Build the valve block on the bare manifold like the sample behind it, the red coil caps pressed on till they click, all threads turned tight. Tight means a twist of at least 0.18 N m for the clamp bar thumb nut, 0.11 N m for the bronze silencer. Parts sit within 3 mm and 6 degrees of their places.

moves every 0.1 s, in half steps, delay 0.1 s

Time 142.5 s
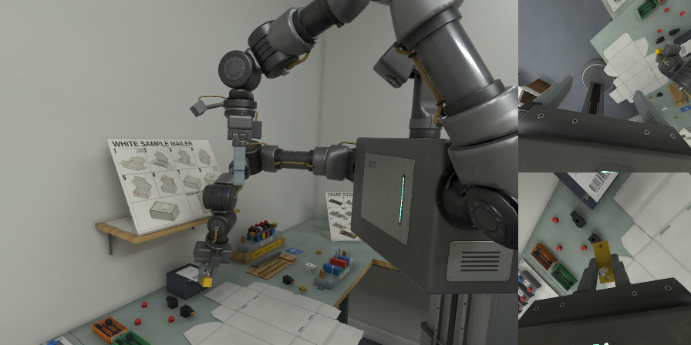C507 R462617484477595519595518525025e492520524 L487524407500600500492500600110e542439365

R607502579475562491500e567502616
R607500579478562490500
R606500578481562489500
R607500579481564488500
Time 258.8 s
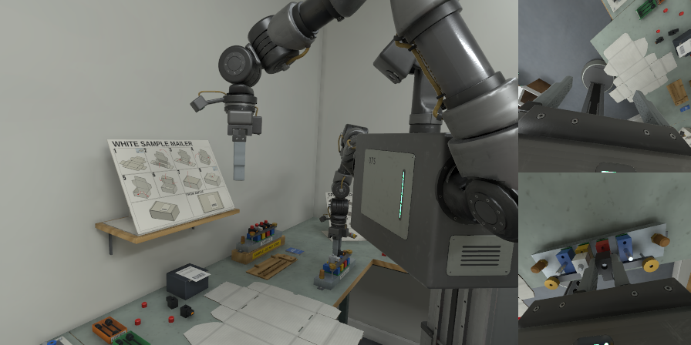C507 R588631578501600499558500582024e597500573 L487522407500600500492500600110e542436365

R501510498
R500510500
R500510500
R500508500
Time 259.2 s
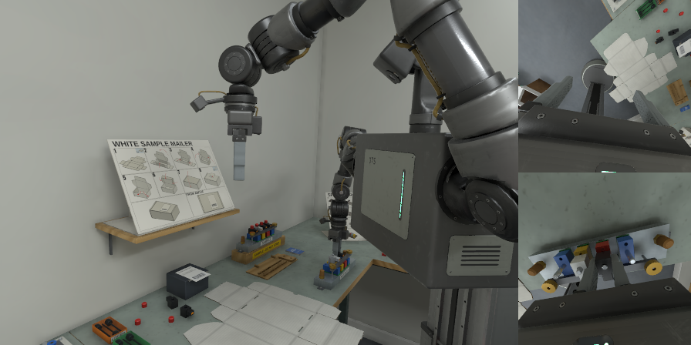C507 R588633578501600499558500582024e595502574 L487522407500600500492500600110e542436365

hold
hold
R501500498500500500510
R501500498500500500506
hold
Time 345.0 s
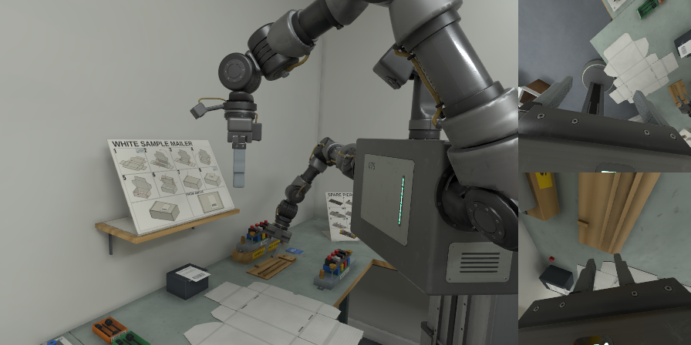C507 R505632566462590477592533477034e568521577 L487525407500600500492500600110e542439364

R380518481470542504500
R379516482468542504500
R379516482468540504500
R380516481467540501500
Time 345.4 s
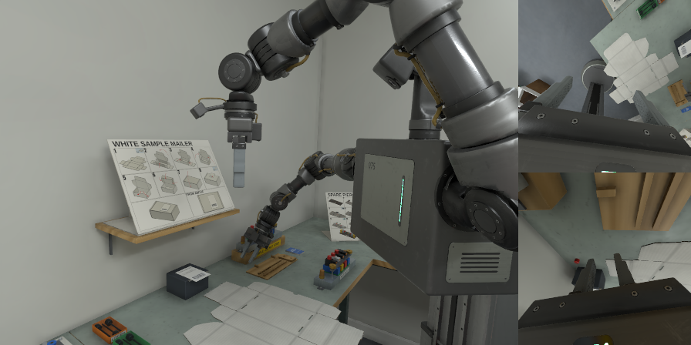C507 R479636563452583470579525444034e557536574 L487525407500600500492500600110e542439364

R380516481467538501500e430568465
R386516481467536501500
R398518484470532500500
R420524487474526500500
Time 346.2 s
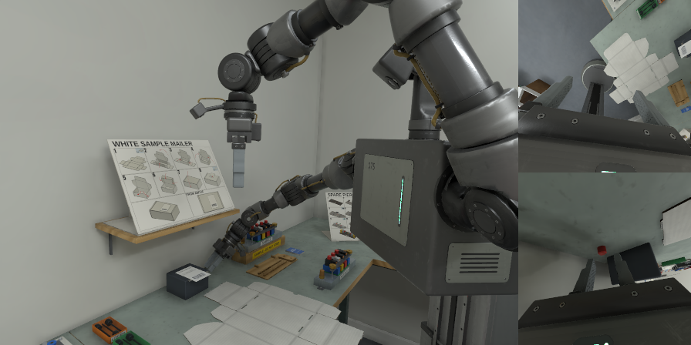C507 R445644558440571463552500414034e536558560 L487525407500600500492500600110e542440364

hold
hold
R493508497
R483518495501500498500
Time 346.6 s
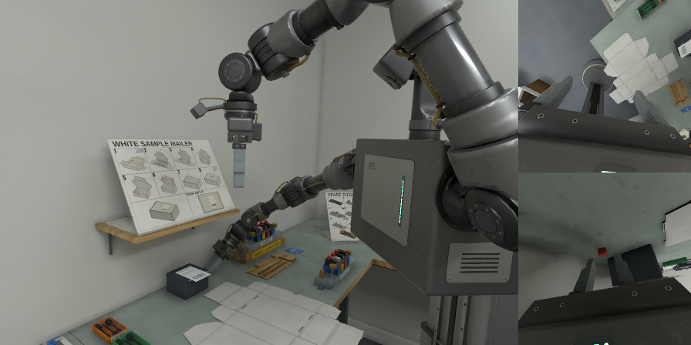C507 R445645558439571463552500414034e535558559 L487525407500600500492500600110e542440364

R480522491
R482520490
R490512493
R497504497500500500475
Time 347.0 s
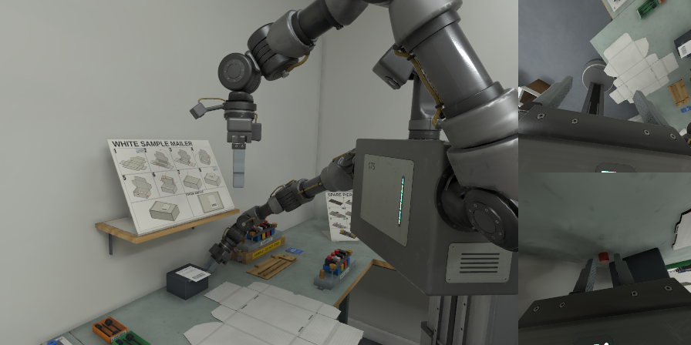C507 R441649556440571463552500415034e530562554 L487525407500600500492500600110e542440364

hold
hold
hold
hold
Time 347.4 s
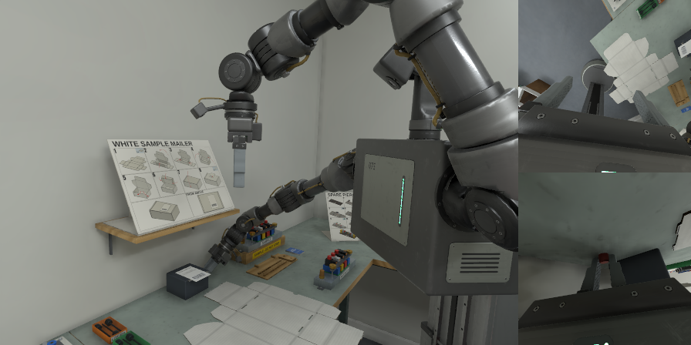C507 R441649556440571463552500415017e530562554 L487525407500600500492500600110e542440364

hold
R502496501
R508486506
R516474509502500501500
R533460510503494499500
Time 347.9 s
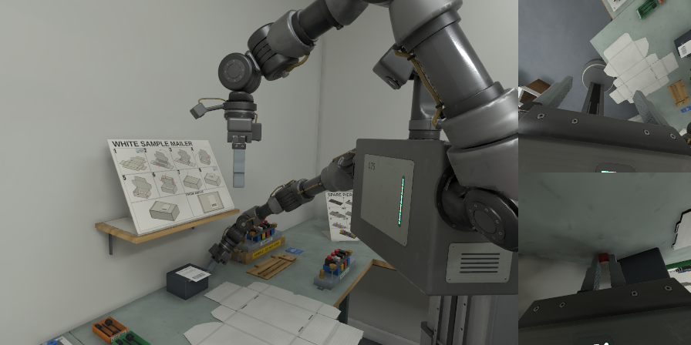C507 R442647557440571464552500414017e533560557 L487525407500600500492500600110e542440364

R550452511505488498500
R581456515507478494500
R608466518510472491500
R623474523510466491500
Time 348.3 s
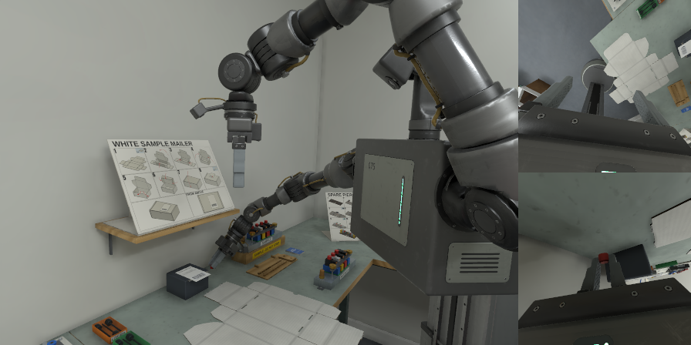C507 R455639559446575461561502421017e545548567 L487525407500600500492500600110e542440364

R627482524510464491500
R629484525508464491500
R628486523506464492500
R629484523506462492500
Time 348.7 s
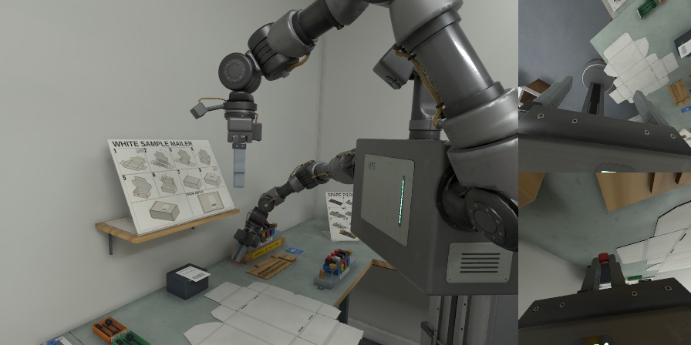C507 R481635564461580455578504438017e556536574 L487525407500600500492500600110e542440364

R630484526505462493500
R629482525502464494500
R629484525501464494500
R629482525501462494500
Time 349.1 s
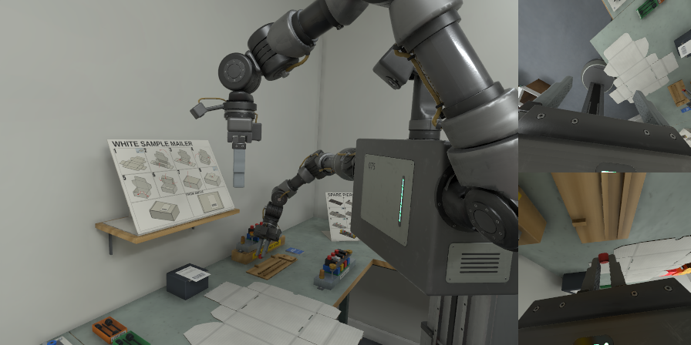C507 R508631569477583450592502461017e565526576 L487525407500600500492500600110e542440364

R627482524498462495500
R628482523495462496500
R627482524495464496500
R629482525493464495500e514486502
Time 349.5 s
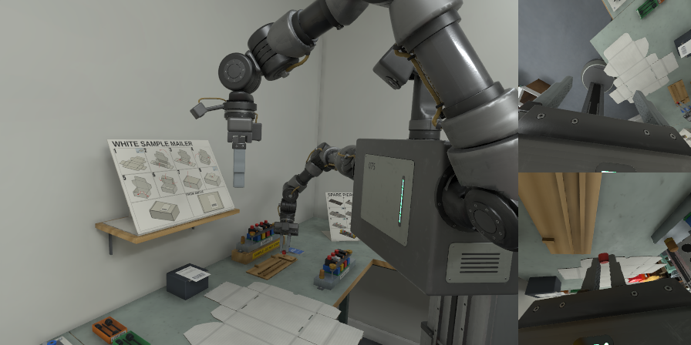C507 R535627574494583444599498487017e570519577 L487525407500600500492500600110e542440364

R627482524493464497500
R625482524490464498500
R627482524488464497500
R625480524487464499500
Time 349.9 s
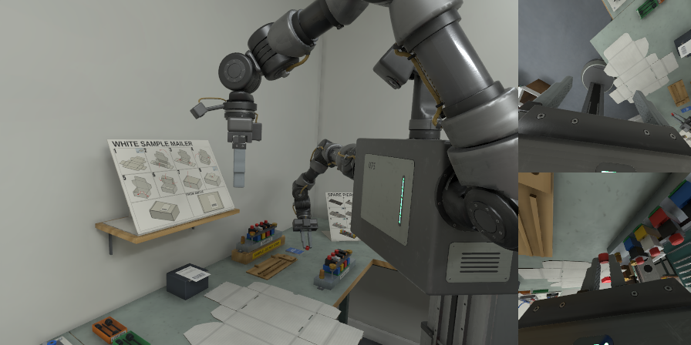C507 R562624580510579440599497513017e571517577 L487525407500600500492500600110e542439364

R625482524487466499500
R617486522486468498500
R602492520486472498500
R572506514490480498500
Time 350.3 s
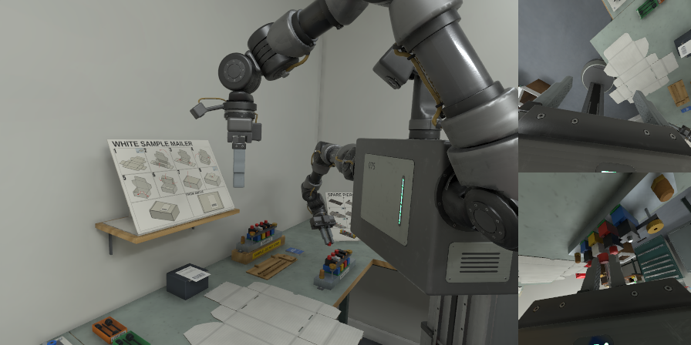C507 R586620584525573437593498536017e570521577 L487525407500600500492500600110e542439364

R541516507496490500500
R517514501
R504504500500498500500
hold
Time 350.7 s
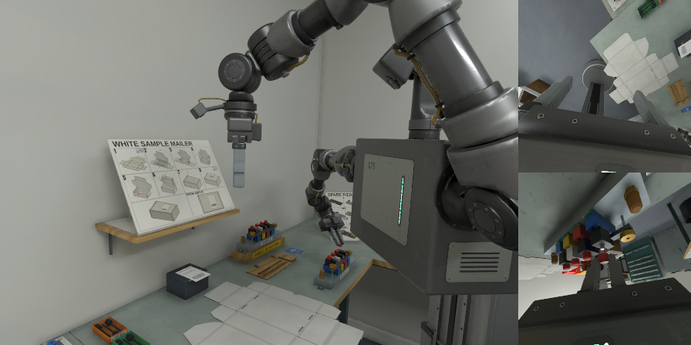C507 R595622586530571436591500542017e569525577 L487525407500600500492500600110e542439364

hold
hold
hold
hold
R498500499
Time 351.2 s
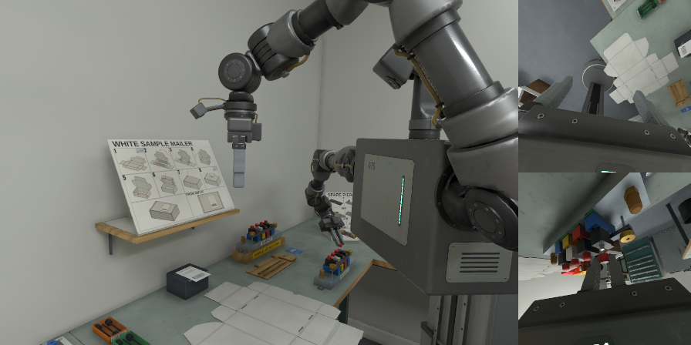C507 R594622586530571436591500542017e569526577 L487525407500600500492500600110e542439364

hold
hold
hold
hold
R503502499
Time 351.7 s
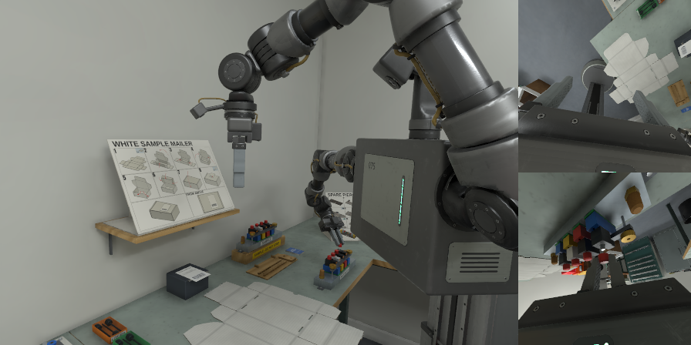C507 R594622586530571436591500542017e569526577 L487525407500600500492500600110e542439364

R503506499
R501508498
R500510500
R500512500
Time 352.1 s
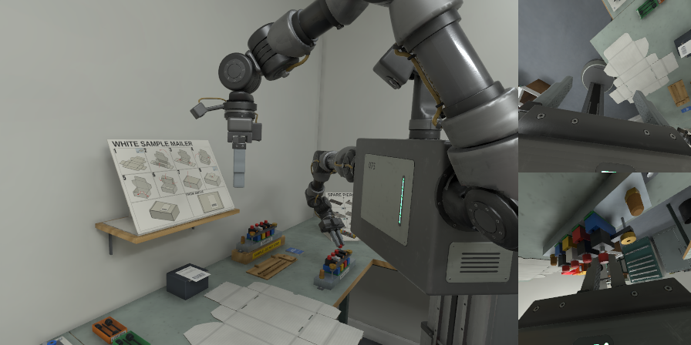C507 R594624586530571436591500542017e569527577 L487525407500600500492500600110e542439364

R500512500
R500510500
R500512500
R500510500
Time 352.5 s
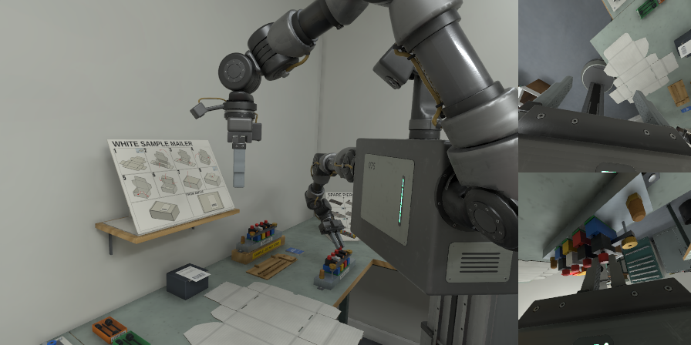C507 R594627586530571436591500542017e569530576 L487525407500600500492500600110e542439364

R501508498
R501512498
R500500500
hold
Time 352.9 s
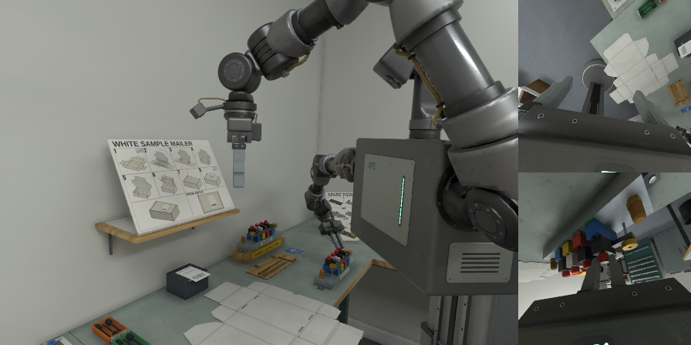C507 R594627586530571436591499542017e569531576 L487525407500600500492500600110e542439364

hold
hold
hold
hold
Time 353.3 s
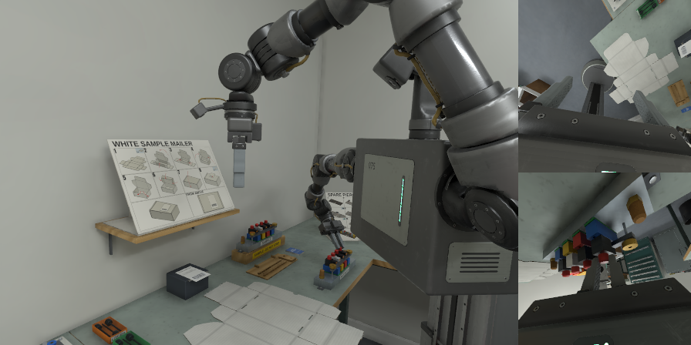C507 R594627586530571436591500542017e569531576 L487525407500600500492500600110e542439364

R498500499500500500510
R498500499499500502508
hold
R501500498
hold
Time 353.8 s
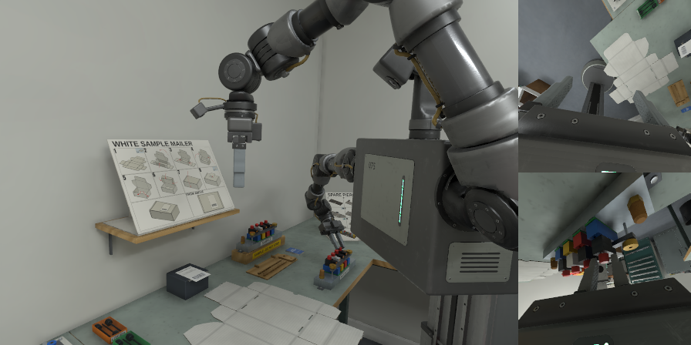C507 R594627586530571436591501542025e569530577 L487525407500600500492500600110e542439364

hold
R500494500
R502484501
R503480503504500500500
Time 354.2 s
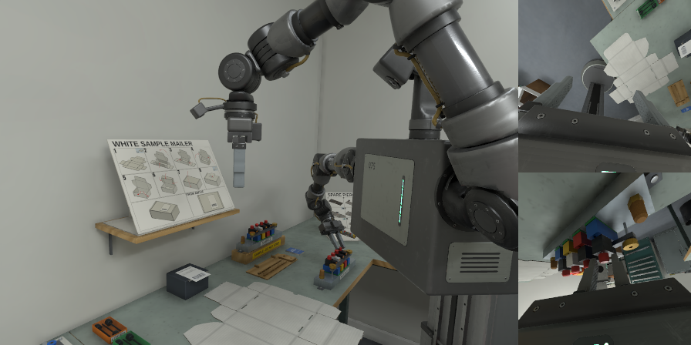C507 R594626586530571436591500542025e569528577 L487525407500600500492500600110e542439364

R503488503512500503500
R498494499518500508500e503424499
R497498497521500511500
R496498498523500512500
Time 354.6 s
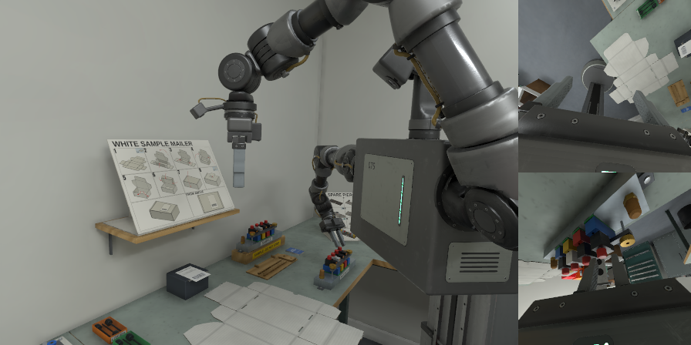C507 R595624586528577443590499543025e570515577 L487525407500600500492500600110e542439364

R496500500522502514500
R498500504529500515500
R500502504545500522500
R498500504557500529500
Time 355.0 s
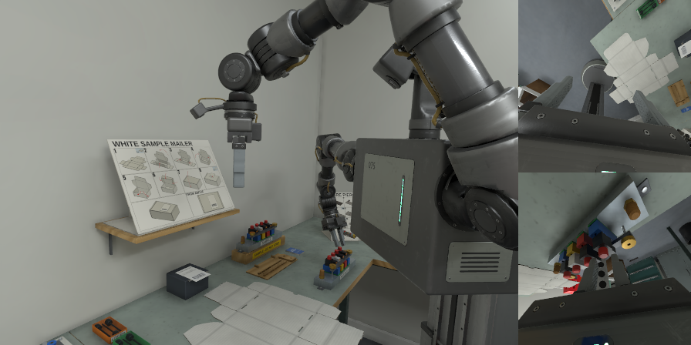C507 R594624587520589460590500543025e574503576 L487525407500600500492500600110e542439364

R497498501564500532500e541436485
R498498504558500527482
R498498504532502516500
hold
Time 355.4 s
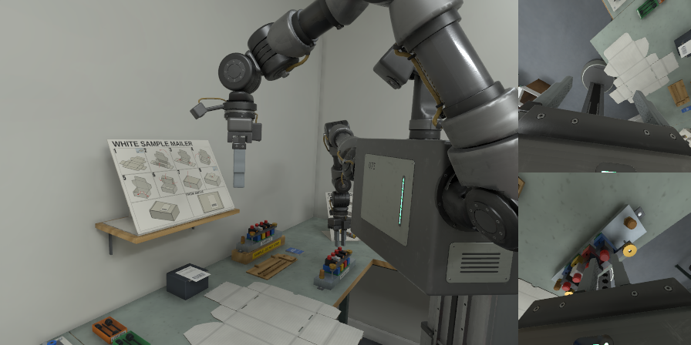C507 R594624587500600499591500542021e580494573 L487525407500600500492500600110e542439364

R498502504
hold
hold
R502500496
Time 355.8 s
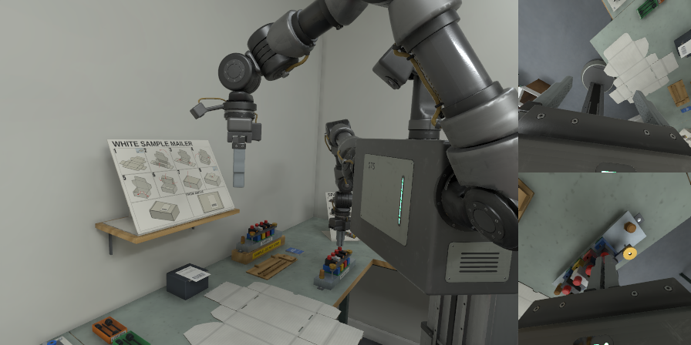C507 R594624587499600500591501542003e580494573 L487525407500600500492500600110e542439364

R501506498
R500512500
R499516502
R500516500
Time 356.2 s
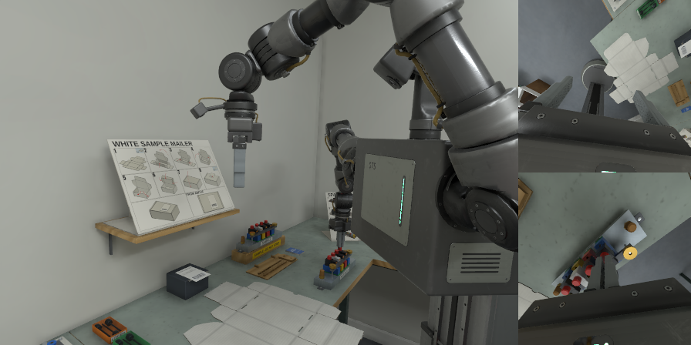C507 R594626587499600500591501542003e580496574 L487525407500600500492500600110e542439364

R500518500
R500522500
R500526500
hold
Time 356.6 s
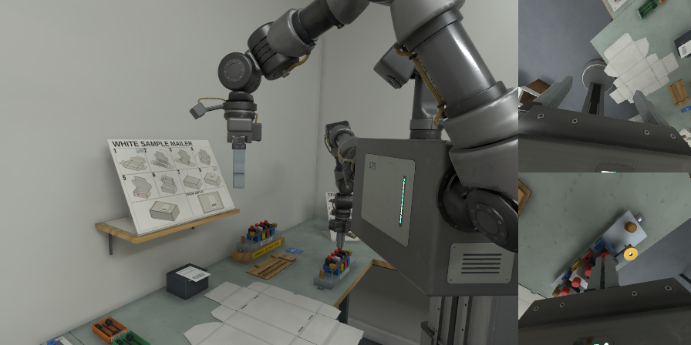C507 R594626587499600501591500542003e580497574 L487525406500600500492500600110e542439364

hold
R500522500
R500516500
R500508500
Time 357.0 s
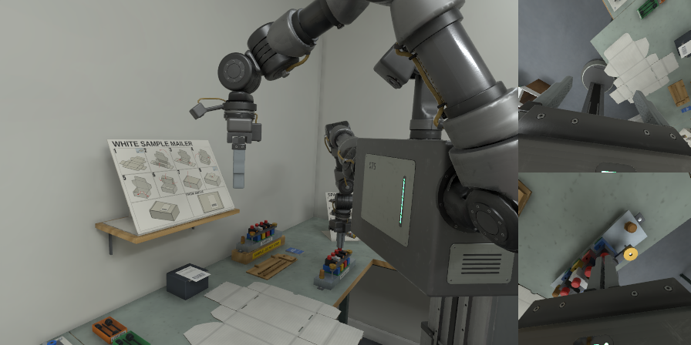C507 R594626587499600501591500542003e580496574 L487525406500600500492500600110e542440364

R500498500
R500492500500500500522
hold
hold
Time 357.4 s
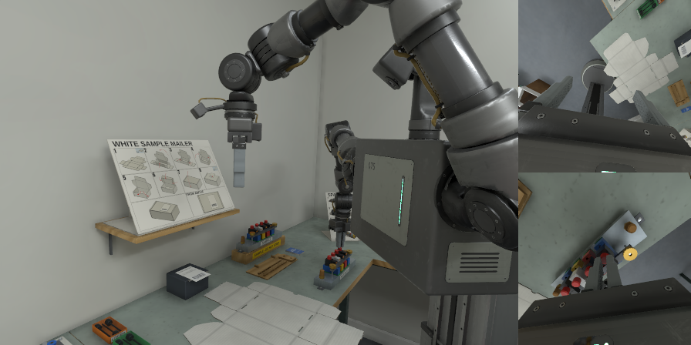C507 R594625587499600501591501542023e580495574 L487525407500600500492500600110e542440364

hold
R500502500
R499514502
R500520500
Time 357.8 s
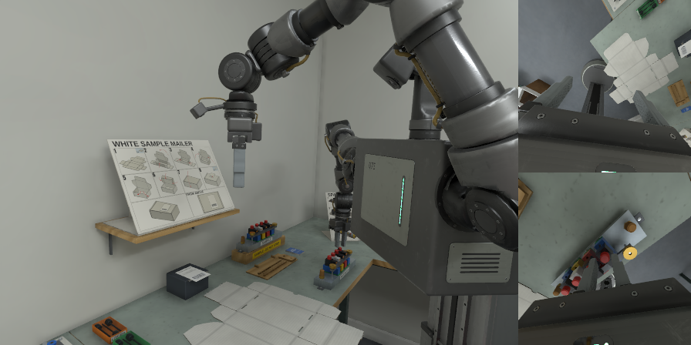C507 R594626587499600501591501542025e580496574 L487525407500600500492500600110e542439364

R500518500
R500510500500500500483
hold
hold
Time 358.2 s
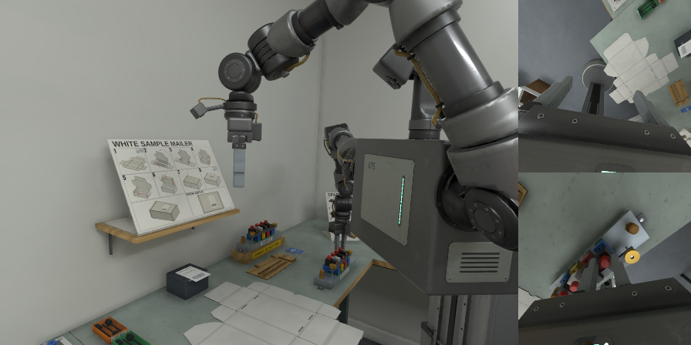C507 R594629587499600500591500542018e580499575 L487525407500600500492500600110e542439364

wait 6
R500498500
hold
hold
hold
R498496499
hold
hold
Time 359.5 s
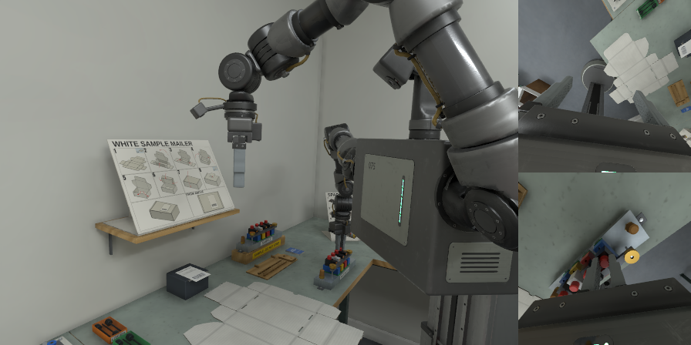C507 R594629587499600500591500542017e580499574 L487525407500600500492500600110e542439364

hold
R499498497
hold
hold
hold
R501498498
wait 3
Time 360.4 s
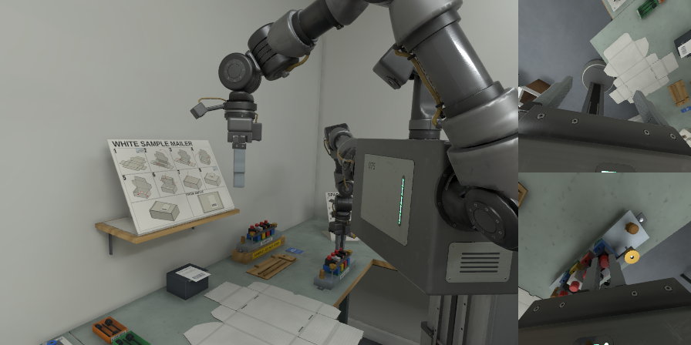C507 R594629587499600500591501542017e580499575 L487525407500600500492500600110e542439364

R500498500500500500510
R500498500500500500508
hold
R501500498
hold
